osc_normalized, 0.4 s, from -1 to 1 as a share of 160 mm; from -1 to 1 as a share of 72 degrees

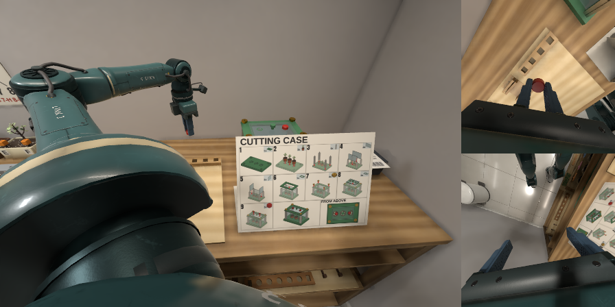R 329 -125 383, 0 0 -100, 0 100 0, 110. L 303 616 200, 1 0 -100, -8 -100 0, 24. Base. Head 53 38. Camera 81 68 541, 47 62 -62, 80 -61 0

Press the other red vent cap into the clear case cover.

[0.000, 0.000, 0.000, 0.000, 0.000, 0.000, -1.00, 0.553, -0.227, 0.031, -0.001, 0.002, 0.008, 1.00, 0.000, 0.000, 0.000, 0.000, 0.000]
